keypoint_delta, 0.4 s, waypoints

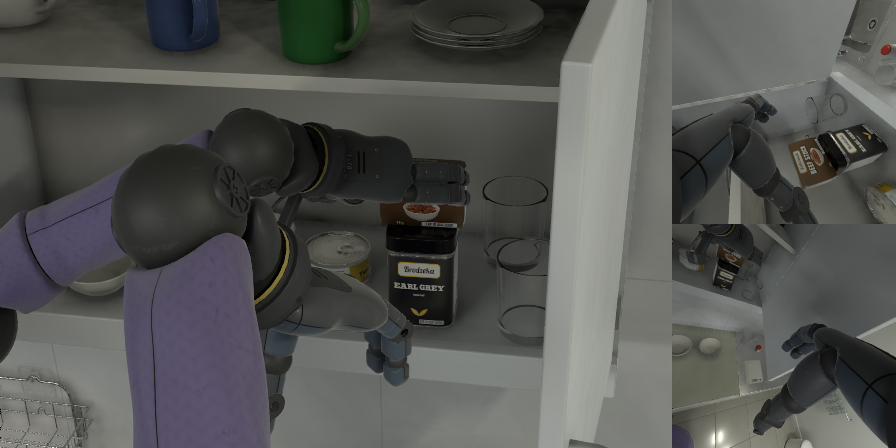R -25 457 591, 0 100 0, 81 0 59, 83, tips 17 -11 104, 26 92 107, 7 92 107. L 29 510 967, 11 57 81, -99 6 9, 83, tips 17 31 90, 26 -113 92, 7 -113 92. Camera 2232, -2 49 87, 100 4 0

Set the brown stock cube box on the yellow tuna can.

R500500500500500500500500500 L521535532522458530518470505t500500500i500500500m500500500
